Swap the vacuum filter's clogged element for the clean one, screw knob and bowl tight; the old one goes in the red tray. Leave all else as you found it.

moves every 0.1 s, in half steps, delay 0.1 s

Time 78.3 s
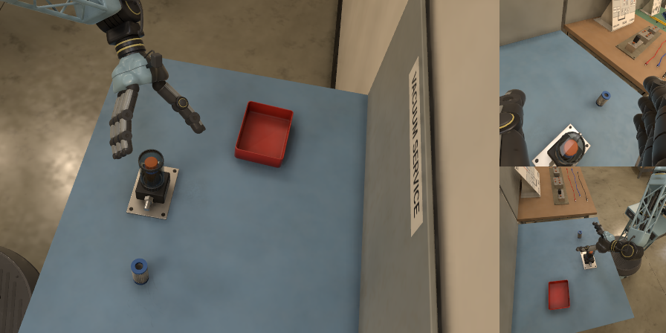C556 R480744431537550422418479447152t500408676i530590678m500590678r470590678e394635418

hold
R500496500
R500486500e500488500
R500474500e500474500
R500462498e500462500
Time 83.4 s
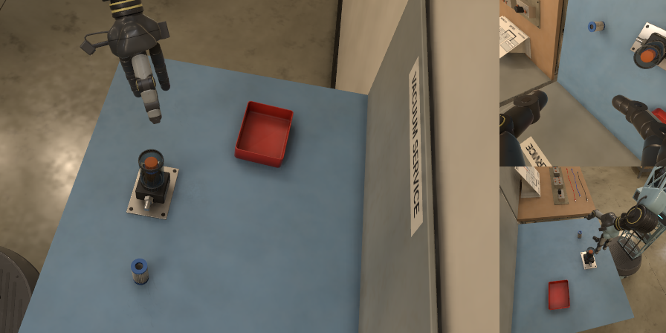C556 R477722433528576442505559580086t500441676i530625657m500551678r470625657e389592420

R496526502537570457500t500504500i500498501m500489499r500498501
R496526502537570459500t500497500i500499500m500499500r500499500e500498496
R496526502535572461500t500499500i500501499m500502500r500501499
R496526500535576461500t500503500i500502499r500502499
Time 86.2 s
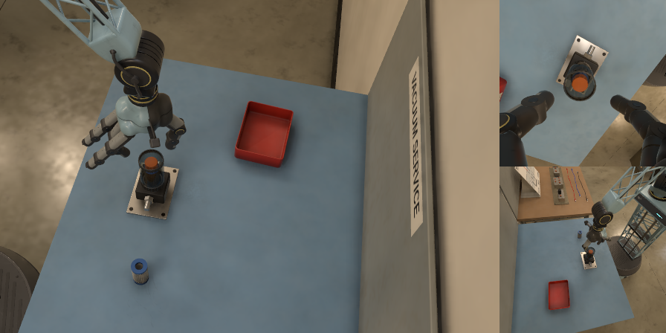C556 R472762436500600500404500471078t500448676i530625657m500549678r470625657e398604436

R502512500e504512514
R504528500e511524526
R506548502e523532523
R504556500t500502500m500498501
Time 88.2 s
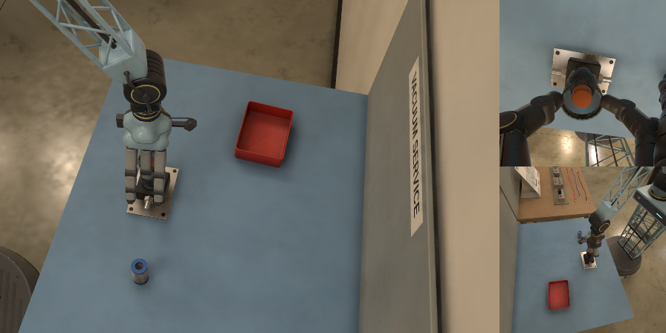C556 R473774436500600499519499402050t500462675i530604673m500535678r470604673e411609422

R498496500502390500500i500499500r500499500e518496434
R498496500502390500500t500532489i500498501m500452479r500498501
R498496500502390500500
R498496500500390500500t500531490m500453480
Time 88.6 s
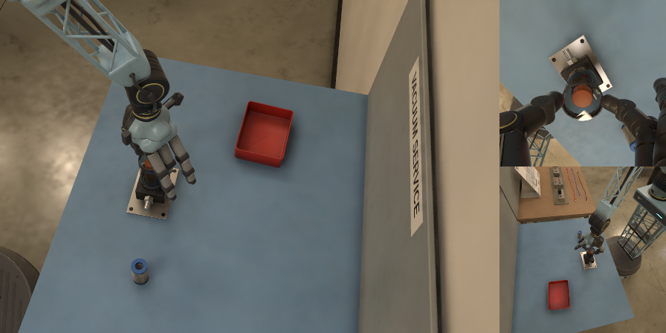C556 R473774436501600500580499440050t500462675i530601674m500535678r470601674e414609412

R498496500500392502500
R498496500500392502500
R498496500502394502500
R498496500502396500500e518514436
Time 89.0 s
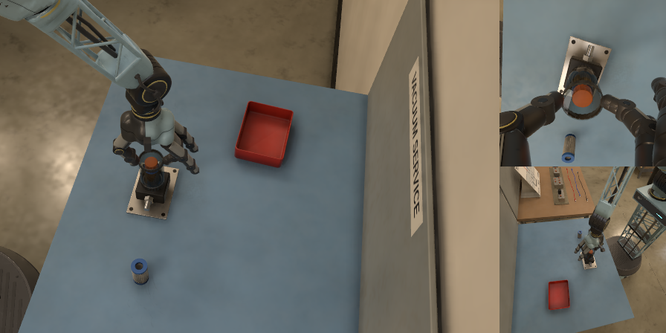C556 R473774436500600500596500529050t500462675i530599675m500535678r470599675e418610398

R498496500500398500500t500530490i500498500m500454481r500498500
R498496500500400502500
R498496500500400502500i500498501r500498501
R498496500500400500500i500497501r500497501
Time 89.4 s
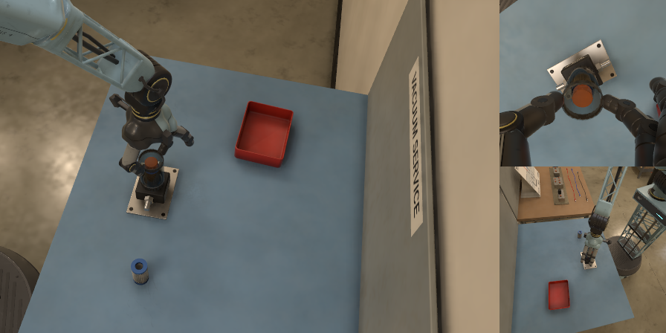C556 R473774436500600500555500583050t500462675i530597675m500535678r470597675e421613389

R498496500500400500500e517522444
R500496500498402500500
R500496500498404500500
R500496500500406500500
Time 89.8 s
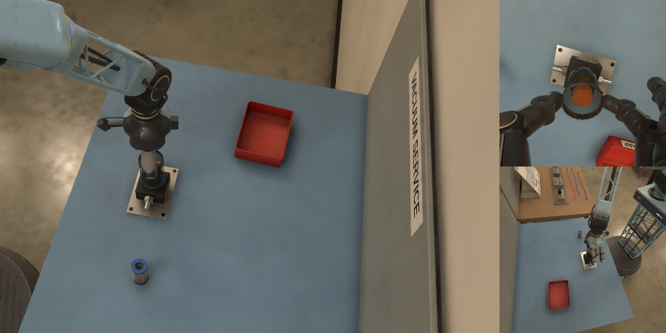C556 R473774436501600500483500598050t500462675i530594676m500535678r470594676e424617378

R500496500500408500500e513530448
R500496500498410500500
R500496500498412500500
R500496500500412500500
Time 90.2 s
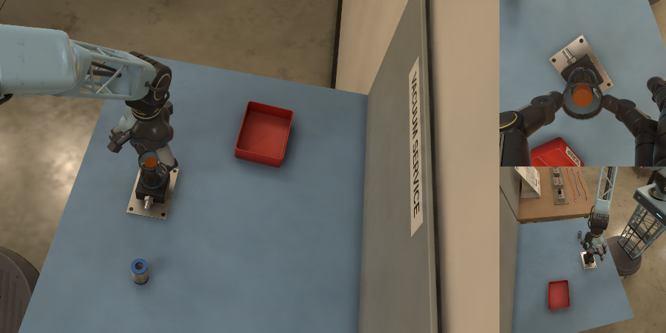C556 R473774436500600500418500557050t500462675i530594676m500535678r470594676e428625365

R500496500500410498500e509528460
R500496500500410498500
R500496500498412498500
R500496500500414498500
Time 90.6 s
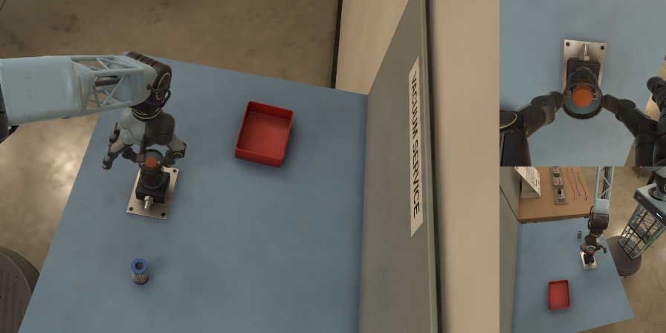C556 R473774436500600500400500492050t500462675i530594676m500535678r470594676e430632357

R500496500500416498500t500527492m500458484e505528466
R500494500500420498500t500513497m500480495
R502494500500428498500t500499500m500500501
R500496500500452498500m500501500
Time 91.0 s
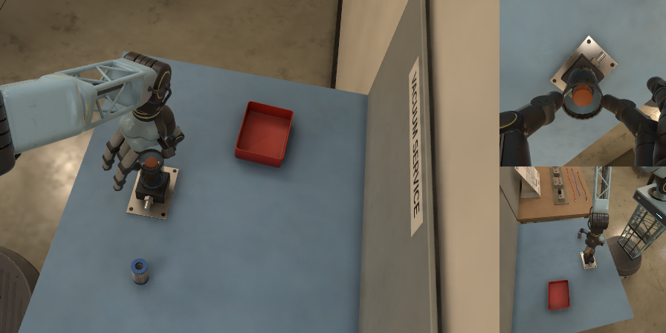C556 R473774436500600500422500437052t500461676i530594676m500537678r470594676e432638351

Rt500499500
Rt500499500m500499499
R500500500500500500500t500498500m500500499
Rt500494500i500506497m500505500r500506497
Rt500493500i500516492m500507500r500516492
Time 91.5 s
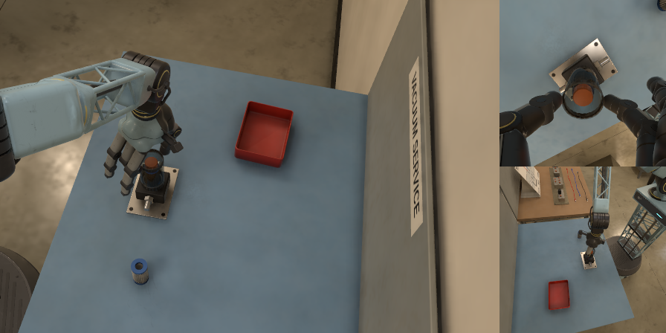C556 R473774436500600500428500430057t500459676i530594676m500539678r470594676e432638351

Rt500495500i500517491r500517491
R500500500500502500500t500498500i500519488m500502500r500519488
R500500500500524500500i500515489r500515489e500496502
R498500500500556500500i500512491r500512491
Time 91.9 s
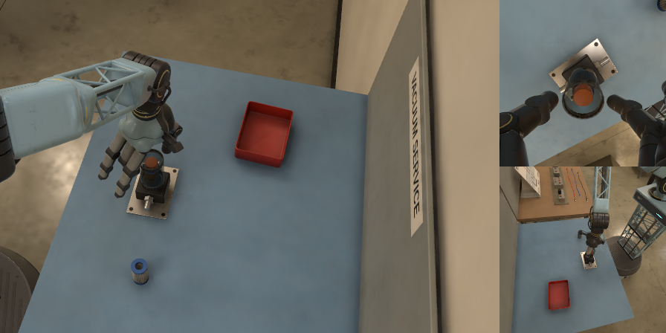C556 R473774436500600500426500433067t500454676i530614665m500544678r470615665e432638351

R498500498500576500500i500507494r500507494
R498498500500582500500
R498498500500584500500e491474526
R500500498500586500500i500501499r500501499
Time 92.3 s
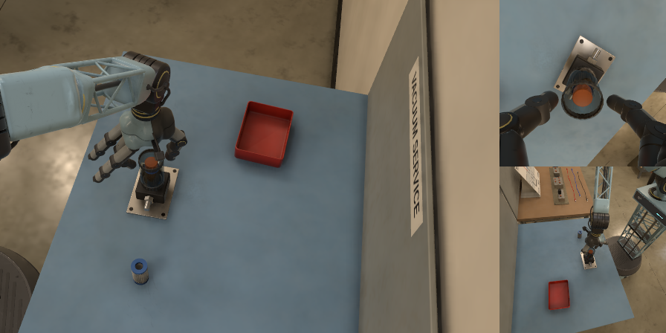C556 R473774436500600500401500484067t500454676i530623658m500544678r470623658e430632357

R500500498502586500500i500501499
R500498502502588500500
R498500500500590502500
R498500500500590502500e491474538
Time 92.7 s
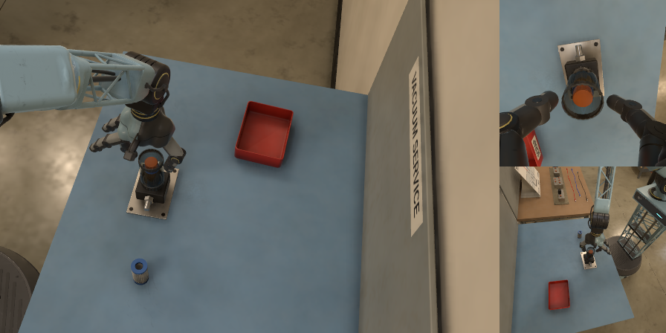C556 R473774436501600500409500541067t500454676i530624657m500544678r470624657e428627362

R500498500500590500500
R500500498500592500500
R500500500500592500500
R500500502500592500500e487478542
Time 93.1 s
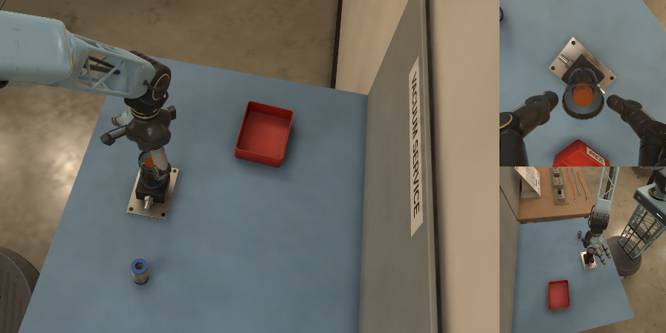C556 R473774435500600500465500594067t500454676i530624657m500544678r470624657e425619375

R500498500500596500500
R498498498500598500500
R500498502500598500500
R500500502500598500500
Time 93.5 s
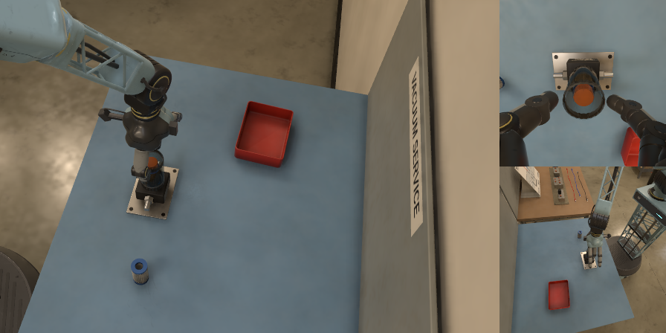C556 R473774435500600500538500593067t500454676i530624657m500544678r470624657e422614385

R500500500500600500500
R498500500500600500500
R498498500500602500500e487486544
R500500500500606500500
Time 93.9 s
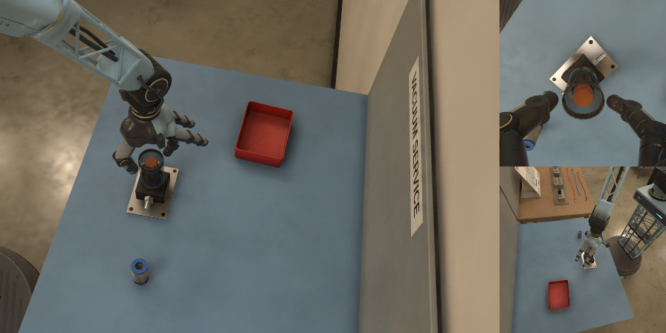C556 R473774436500600500592500540067t500454676i530624657m500544678r470624657e418610396

R500500498500608500500
R500500502500608500500
R500500502500608500500
R500500500500608500500
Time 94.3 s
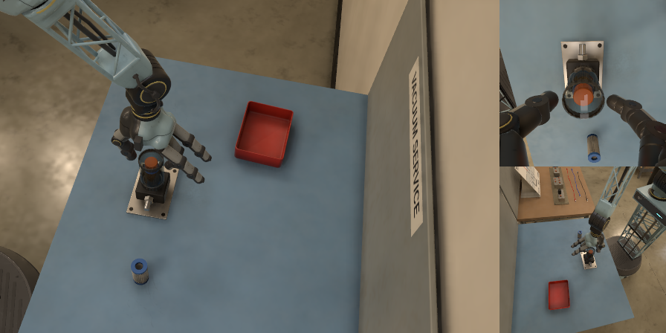C556 R473774436500600500591500459067t500454676i530624657m500544678r470624657e415609408

R500500500500608500500
R498500500500608500500
R500500500498608500500e483500552
R500500500498608500500
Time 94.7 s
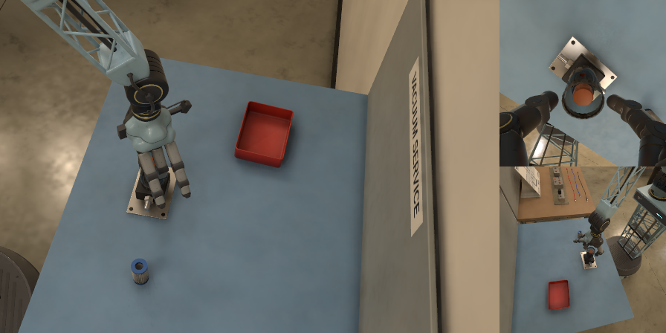C556 R473774436500600500530501405067t500454676i530624657m500544678r470624657e411608419

R500500500500610500500
R500500500500610500500
R500500500498608500500
R500500500498606500500
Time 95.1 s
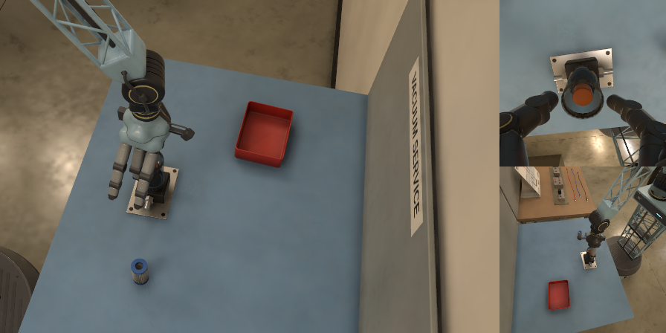C556 R473774436500600501449500414067t500454676i530624657m500544678r470624657e407609431

R500500500500602500500t500501500m500498500
R500500498500588500500t500505500m500495500e485510540
R500500498498572500500t500508500m500492500
R500500500498542500500t500510500m500495500e489510534
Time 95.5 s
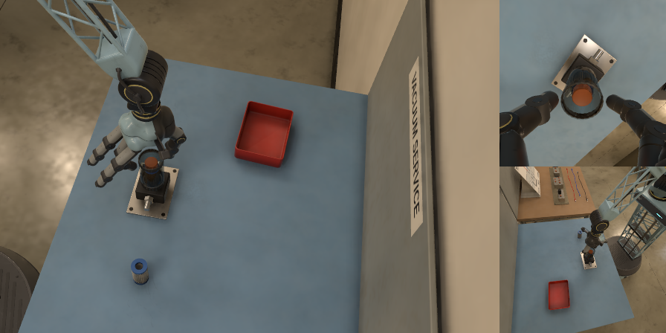C556 R473774436500600500405500470062t500456676i530624657m500541678r470624657e404612441

Rt500506499i500498502m500491498r500499501
R500500498500500500500t500512497i500496504m500480495r500495504
R498500498t500521494i500493506m500467489r500493506
R498500500500496500500t500523493i500492506m500465488r500492506
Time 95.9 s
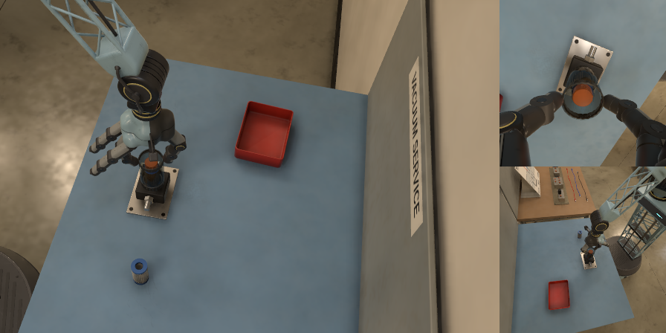C556 R473774436500600500402500482052t500461675i530622659m500536678r470621659e403612443

R500500500500470500500t500526493i500492506m500464488r500492506
R500498500500436500500i500492506r500492506
R500498500500412500500t500525493i500492505r500492505
R498498500500400500500i500492505m500464487r500492505
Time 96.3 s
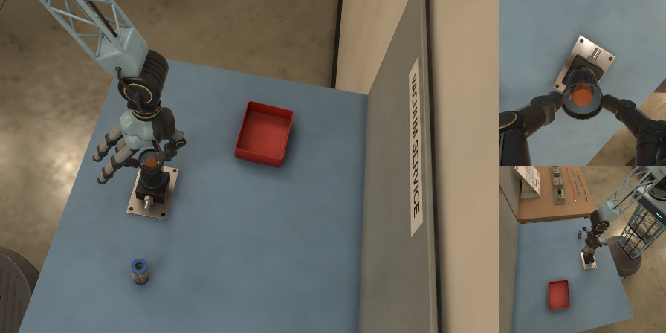C556 R473774436500600500412500452051t500462675i530612666m500535678r470612667e405611437

R498498500500394500500i500492505r500492505
R498498498500392500500i500492505r500492505
R498498500502390500500i500492505r500492504
R498498500502390500500i500492504r500492504
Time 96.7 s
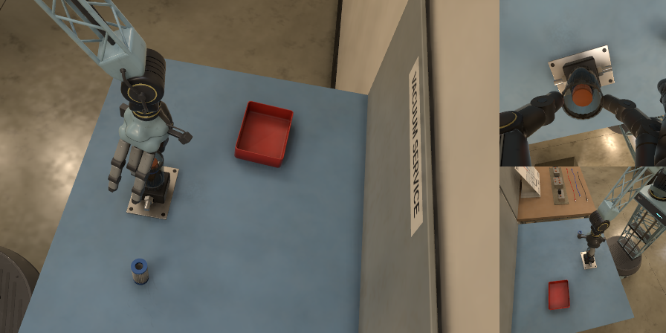C556 R473774436500600499475500403051t500462675i530603673m500536677r470602673e409609427

R498498500500390500500e517494440
R498498500500390500500
R498498500500390500500i500498501r500498501
R498498500500390500500
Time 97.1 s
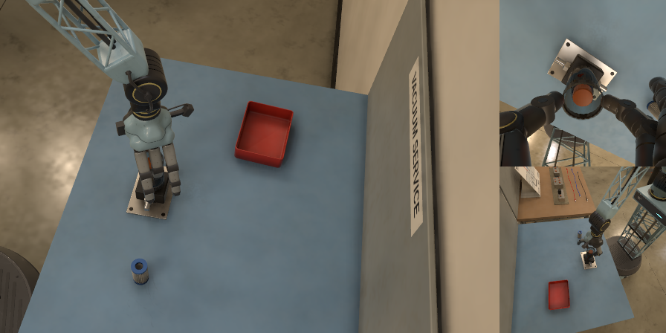C556 R473774436500600499547499412051t500462675i530596676m500536678r470596676e412608417

R498498500500390502500
R498498500502390502500
R498498500502392500500
R498498500500394500500e517508440
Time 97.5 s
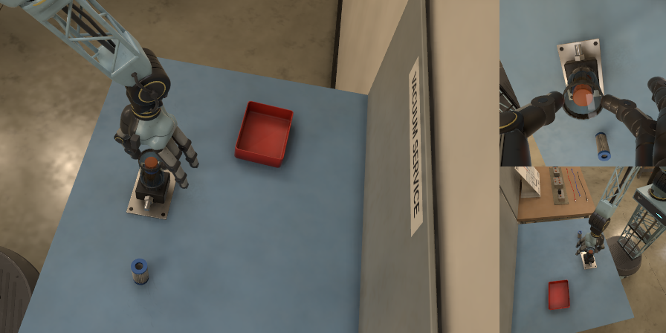C556 R473774436500600500599500487051t500462675i530595676m500536678r470595676e416609403

R498498500500394500500
R498498500500396502500
R498498500500396502500
R498498500500398500500
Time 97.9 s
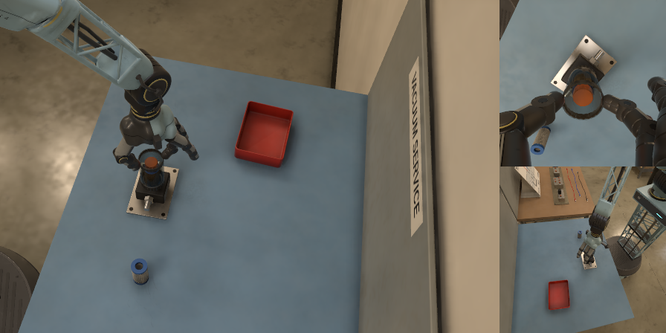C556 R473774436500600499578500563051t500462675i530595676m500536678r470595676e420612391

R498496500500398500500
R498496500500400500500
R498498500500404502500e515524442
R498496498500404502500
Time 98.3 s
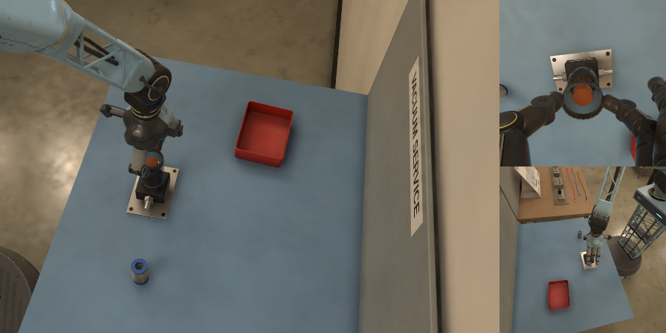C556 R473774436501600500512500599051t500462675i530595676m500536678r470595676e423616380

R498496498500406500500
R498498500500408500500
R498498500500408500500
R498496498500408500500e513528452
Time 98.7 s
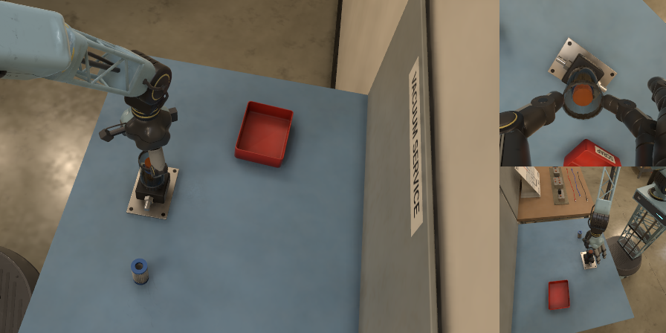C556 R473774436500600500443500582051t500462675i530595676m500536678r470595676e426622370

R498496498498408500500
R498496498498410500500
R498496498500412500500e509530458
R498496498500412500500
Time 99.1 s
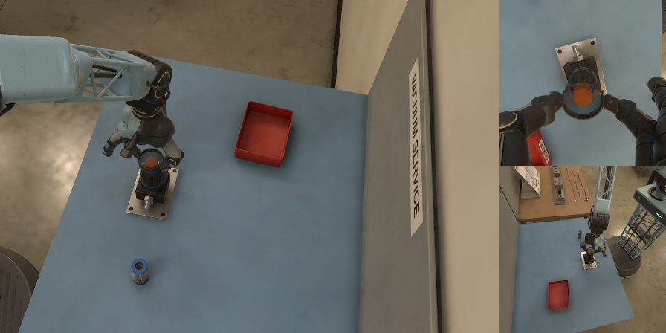C556 R473774436500600500404500526051t500462675i530595676m500536678r470595676e429628360

R498496498500414498500
R498496498500416498500t500521495m500468490e507528466
R498496498500422500500t500509498m500486497
R498496498500430500500t500500499m500501500
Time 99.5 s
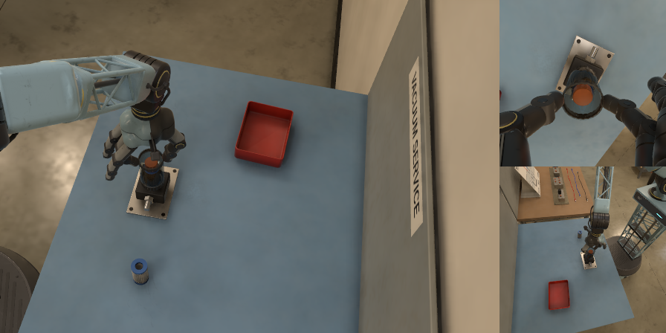C556 R473774436500600500405500469051t500462676i530595676m500536678r470595676e430633355

R498496498500454500500t500500499
Rt500500499m500501500
hold
R500500500t500499500m500502500
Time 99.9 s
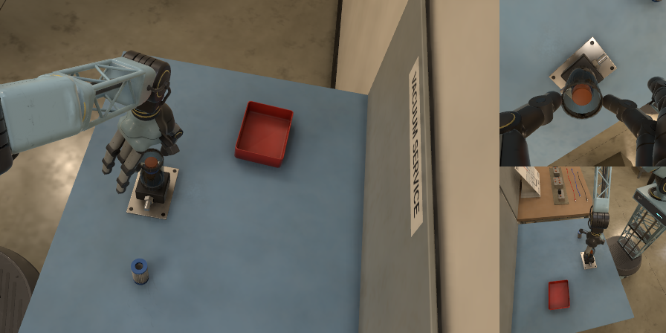C556 R473773435500600500421500438056t500458675i530595676m500538678r470595676e431636351

Rt500495500i500507497m500507500r500507497
Rt500494501i500517491r500516491
Ri500520488r500517490
Rt500498500i500519487r500516489
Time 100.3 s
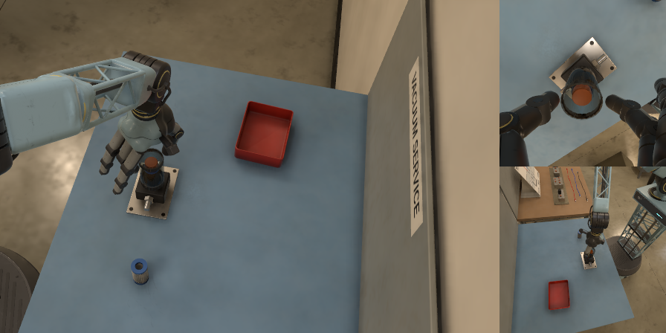C556 R473773435500600500421500439066t500454676i530606671m500543678r470605671e431636351

R500500500500520500500i500512491r500514490
R500500500500552500500i500509493r500511492e496482516
R498500502500574500500r500507494
R498500502500584500500i500503497r500503497e491472530
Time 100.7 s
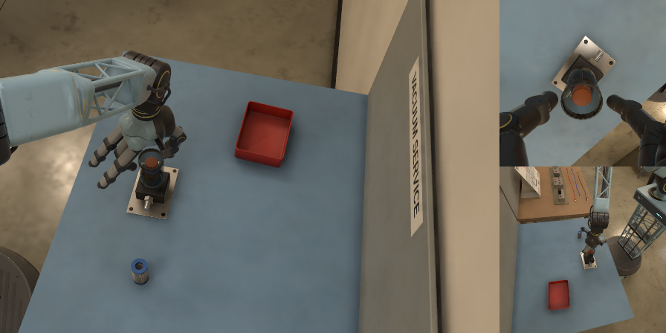C556 R473773435500600500405500469067t500453676i530623659m500544678r470623659e430633355

R500498500500586500500
R500498500500586500500i500503497
R500498500500586500500i500504496e491470534
R500500500500588500500
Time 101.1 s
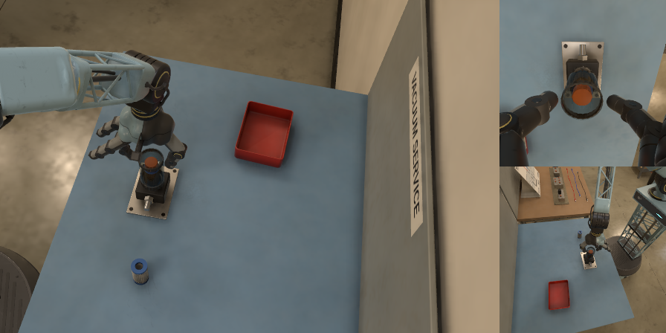C556 R473773436500600500406500534068t500453676i530621660m500544678r470624657e428626362

R500500498500590500500
R500500500500592500500i500503497
R498500500500592500500e489476540
R500498500500590500500
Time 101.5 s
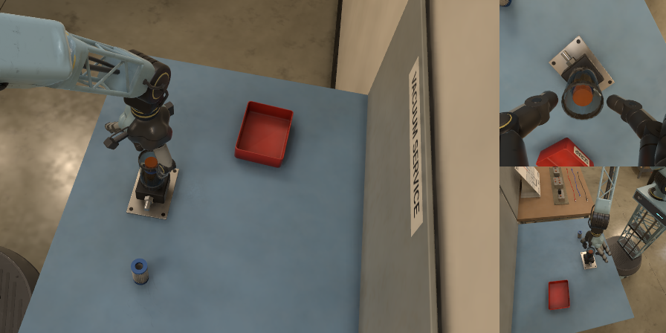C556 R473773436500600500450500587068t500453676i530621660m500544678r470624657e425620372

R500498500500592500500i500503497
R500498500500594500500
R500500500500594500500
R500500500502596500500i500503497
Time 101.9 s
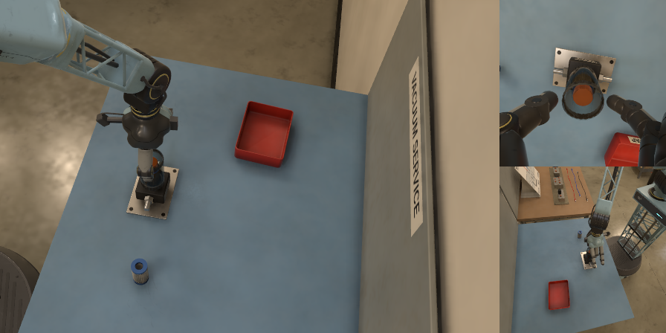C556 R473773436500600500520500598068t500453676i530620661m500544678r470624657e422615382

R500500500500598500500
R498500500500600502500i500503497e487484546
R498500500500602500500i500503497
R500498498500604500500i500503497
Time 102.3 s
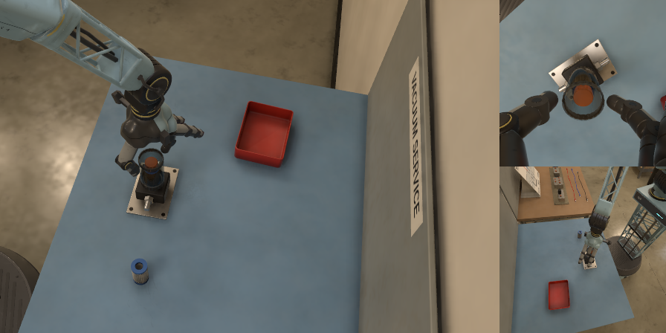C556 R473773435500600500583500556068t500453676i530618663m500544678r470624657e419611393

R500498502500604500500i500503497
R500500502500604500500
R500500500500606500500i500505496e485492548
R500500500500608500500
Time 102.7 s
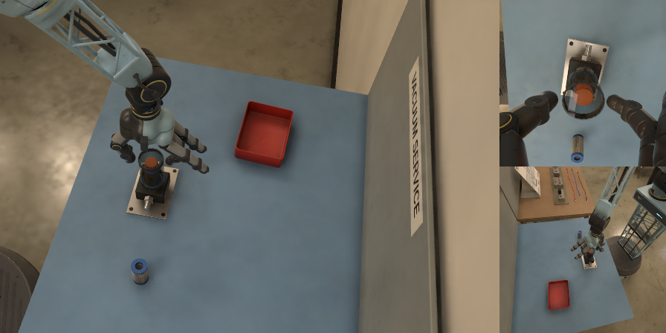C556 R473773436500600500598500479068t500453676i530616664m500544678r470624657e416608404

R500500500500608500500
R500500500500608500500i500505496
R498500500500608500500i500505496
R498500500498608500500
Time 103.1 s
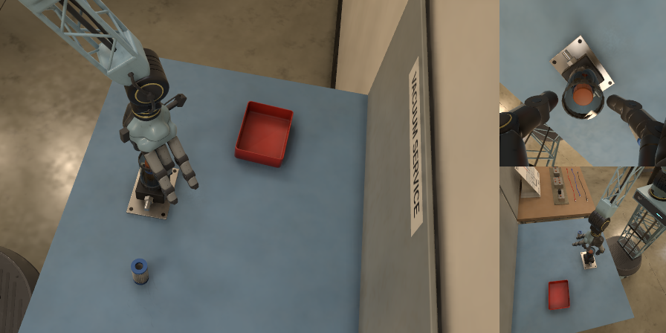C556 R473773436500600501558500419068t500453676i530622660m500544678r470624657e413608413

R500500500498608500500e483502552
R500500502500608500500i500502498
R500500498500608500500
R500500500498608500500
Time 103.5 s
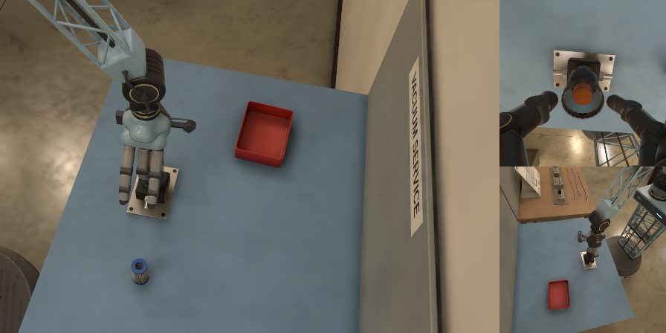C556 R473773435500600501469501405068t500453676i530623659m500544678r470624657e408608427

R500500502498608500500
R500500500500606500500
R500500498500596500500t500503500i500502498m500497500
R500500498498580500500t500507500m500493500
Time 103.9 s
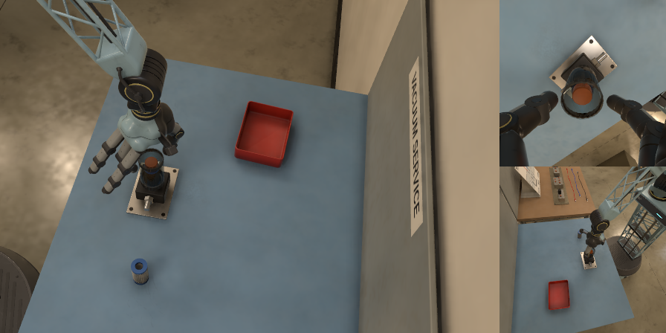C556 R473773436500600501414500449068t500453676i530623659m500544678r470624657e405610436

R500502500498554500500t500510500m500490500e491508524
R500500500500522500500t500502500i500502498m500496500
Rt500509498i500499500m500486497r500496503
Rt500517496i500497503m500474492r500494505
